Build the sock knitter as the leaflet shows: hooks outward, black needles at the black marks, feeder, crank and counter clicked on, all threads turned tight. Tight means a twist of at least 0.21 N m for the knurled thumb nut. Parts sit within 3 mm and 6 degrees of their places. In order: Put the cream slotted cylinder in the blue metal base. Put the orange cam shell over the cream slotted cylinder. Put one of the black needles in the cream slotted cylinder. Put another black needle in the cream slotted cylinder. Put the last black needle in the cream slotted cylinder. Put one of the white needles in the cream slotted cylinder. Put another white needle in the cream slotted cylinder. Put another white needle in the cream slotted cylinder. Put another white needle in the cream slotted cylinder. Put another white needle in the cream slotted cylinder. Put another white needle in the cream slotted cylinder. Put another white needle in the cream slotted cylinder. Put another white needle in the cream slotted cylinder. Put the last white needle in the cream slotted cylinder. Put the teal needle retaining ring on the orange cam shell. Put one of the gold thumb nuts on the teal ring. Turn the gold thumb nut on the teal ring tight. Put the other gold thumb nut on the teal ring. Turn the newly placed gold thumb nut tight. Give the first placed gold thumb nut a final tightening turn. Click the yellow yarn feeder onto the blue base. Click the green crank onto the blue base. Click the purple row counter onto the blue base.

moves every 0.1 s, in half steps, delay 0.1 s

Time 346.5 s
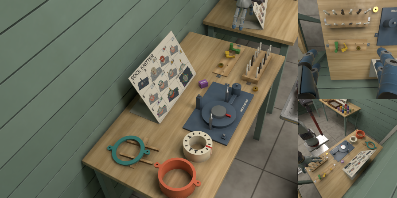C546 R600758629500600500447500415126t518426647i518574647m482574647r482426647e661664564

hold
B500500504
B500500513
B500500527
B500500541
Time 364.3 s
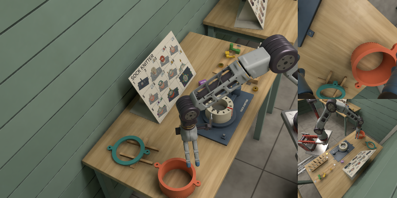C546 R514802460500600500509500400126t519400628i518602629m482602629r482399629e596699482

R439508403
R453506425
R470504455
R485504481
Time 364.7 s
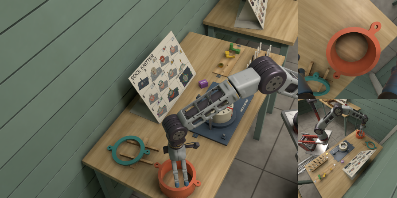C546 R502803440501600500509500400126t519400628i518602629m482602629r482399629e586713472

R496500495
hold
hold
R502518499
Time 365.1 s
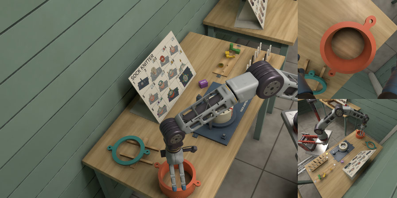C546 R500804438500600500509500400126t519400628i518602629m482602629r482399629e585715470

R503536498
R506546498
R504540499
R502538499
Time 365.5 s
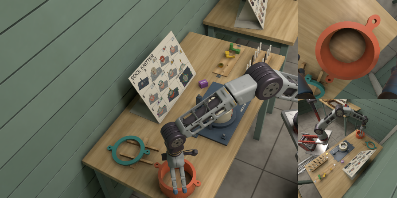C546 R501810437500600500510500400126t519400628i518602629m482602629r482399629e584716470

R500532500
R500520500
hold
hold
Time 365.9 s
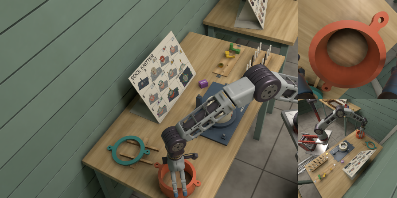C546 R501816437500600500509500400126t519400628i518602629m482602629r482399629e583718469

hold
Rt500504504i500496503m500496503r500504503
Rt500508507i500492505m500492505r500508505
Rt500511510i500489507m500489507r500511507
Rt500512510i500488508m500488508r500512508
Rt500511508i500488507m500489507r500511507
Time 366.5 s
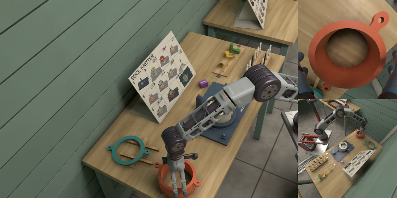C546 R501816437500600500509500400126t519409636i518594634m482594634r482407635e583718469

Rt499511507i500490506m500490506r500510506
Rt499503501i500490506m500490506r500510506
Rt500503501i500496503m500494503r500505503
Rt500511504i500482507m500481508r500517507
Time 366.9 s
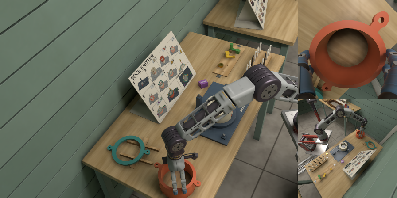C546 R501816437500600500509500400126t518415640i518586640m482586640r482415640e583718469

Rt500521508i500469510m500468510r500532510
R501490502t500525508i500464510m500463510r500538510
R504470505r500537510
R514442522500502500500
R528418547498508501500
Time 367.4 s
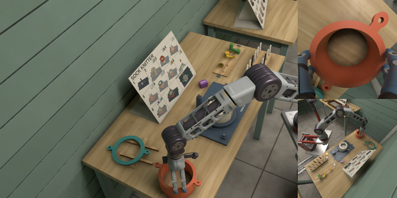C546 R501812438500600500509500400126t519417641i518584640m482584640r482417641e585715471

R542404568500518500500
R550398582500530500500
R557400588500540500500
R558404592500548500500
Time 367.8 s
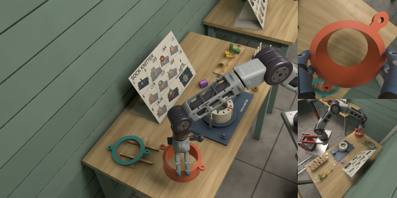C546 R510794452499600499494499400126t519417641i518584640m482584640r482417641e598698481

R560408592502552499500
R560410595502554499500
R562412598500554497500
R562418601500554497500
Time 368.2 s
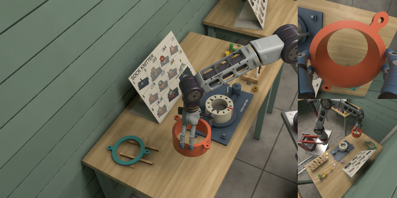C546 R521778469499600499463499407126t519417641i518584640m482584640r482417641e610689488

R563424603502554499500
R566430606502554499500
R568440609502554499500
R572452614502554499500
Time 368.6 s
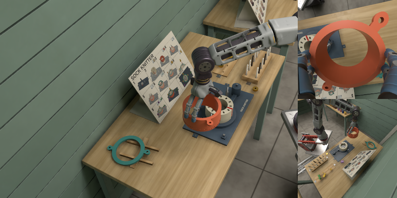C546 R533762489499600499431499427126t519417641i518584640m482584640r482417641e626680497

R573474615502554499500
R573500615502554499500t499524508r500535510
R566538603502552499500
R556578586500548500500
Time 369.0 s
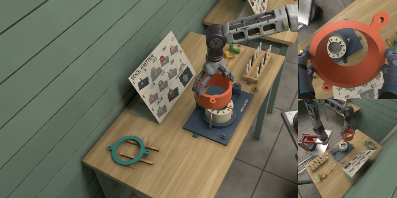C546 R548757513499600500409499459126t519417641i518584640m482584640r482417641e641676503

R540608562500542500500
R526624541502532499500
R514616522502522499500
R506592511
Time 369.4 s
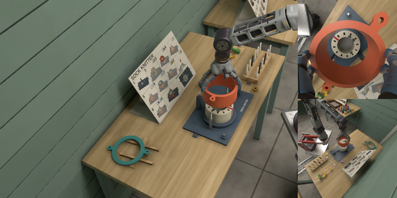C546 R557777526499600499401499487126t519417641i518584640m482584640r482417641e641676506

R502554503500504500500
R500524500
hold
hold
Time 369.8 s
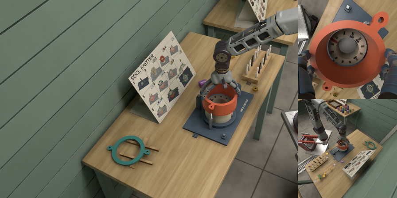C546 R558790528500600499400500493126t519417641i518584640m482584640r482417641e636678508

Rt500525508i500466509m500465510r500534509
R500498500
R500502500
R502506499503500500500
R502510499
R500510500
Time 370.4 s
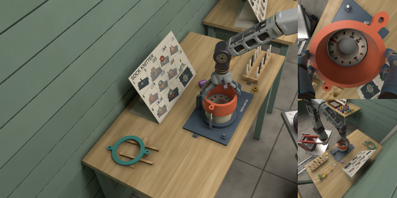C546 R558791528500600501400500493126t519417641i518584640m482584640r482417641e635678507

R500510503
R501508502
R500510500
R500510500
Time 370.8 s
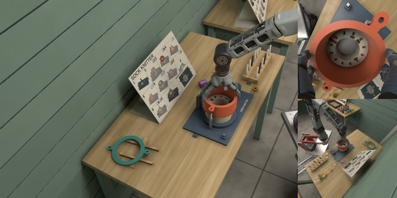C546 R558793528500600501400500493126t519417641i518584640m482584640r482417641e634678508

R500510500
R502510499
R500510500
R500510500t499526508i500466510
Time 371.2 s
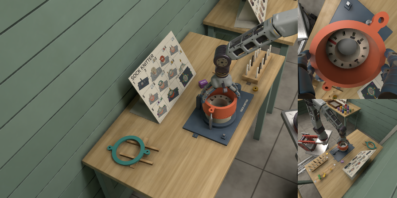C546 R558796528500600501400500493126t519417641i518584640m482584640r482417641e633678508

R500508500
R500508500
R500508500
R500510500
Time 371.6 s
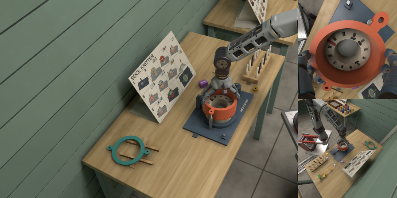C546 R558798528500600501400500493126t519417641i518584640m482584640r482417641e632679508

R500510500
R500510500
R500510500
R500510500
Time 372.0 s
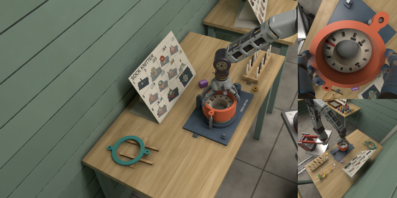C546 R558801528500600501400500493126t519417641i518584640m482584640r482417641e630679509

R500510500
R502510499
R502510499
R500510500
